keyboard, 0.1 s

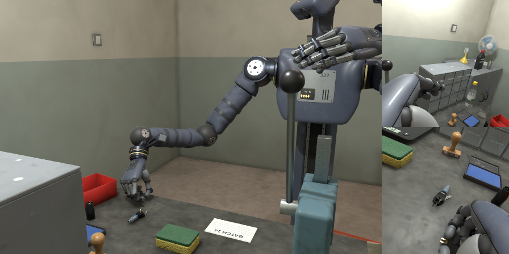R -151 463 943, 31 94 -14, -43 1 -90, 4, tips 18 34 106, 18 61 107, 7 43 74, -10 40 66, -21 39 60. L 257 22 695, -68 57 45, 69 29 67, 96, tips 15 12 123, 21 -106 124, 4 -106 125, -13 -107 122, -28 -104 102. Camera 473, 0 23 97, 100 1 0

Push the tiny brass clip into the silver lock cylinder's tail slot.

R> d1 s1 k1 l2 x1
